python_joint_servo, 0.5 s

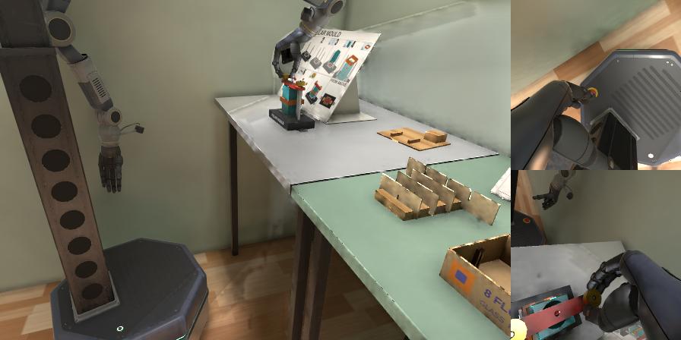R joints 17 65 -72 31 97 -88 -109, 551 -131 943, 0 -1 -100, -47 89 -1, 20, tips 14 29 124, 23 62 125, 7 64 126, -10 42 59, -22 41 54. L joints 12 -21 5 39 16 -29 53, 42 153 564, -16 -71 -69, 2 -70 72, 96, tips 15 12 123, 21 -106 124, 4 -106 125, -13 -107 122, -28 -104 102. Torso joints 721. Base. Camera -106 -953 1109, 50 75 -43, 84 -55 1
right.servo_j([0.300, 1.132, -1.258, 0.547, 1.695, -1.541, -1.901])
right.gripper.move(0.020)
right.move_thumb(0.014, 0.029, 0.124)
right.move_index(0.023, 0.062, 0.125)
right.move_middle(0.007, 0.064, 0.126)
right.move_ring(-0.010, 0.042, 0.059)
right.move_little(-0.022, 0.041, 0.054)
left.servo_j([0.205, -0.369, 0.086, 0.682, 0.281, -0.505, 0.932])
left.gripper.move(0.096)
left.move_thumb(0.015, 0.012, 0.123)
left.move_index(0.021, -0.106, 0.124)
left.move_middle(0.004, -0.106, 0.125)
left.move_ring(-0.013, -0.107, 0.122)
left.move_little(-0.028, -0.104, 0.102)
torso.move(0.721)
base.move(0.000, 0.000, 0.000)

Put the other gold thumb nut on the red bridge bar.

right.servo_j([0.726, 0.891, -1.340, 1.237, 1.269, -1.021, -0.728])
right.gripper.move(0.005)
right.move_thumb(0.016, 0.042, 0.121)
right.move_index(0.022, 0.057, 0.123)
right.move_middle(0.006, 0.056, 0.123)
right.move_ring(-0.010, 0.043, 0.057)
right.move_little(-0.021, 0.042, 0.051)
left.servo_j([0.206, -0.373, 0.084, 0.690, 0.277, -0.509, 0.937])
torso.move(0.720)
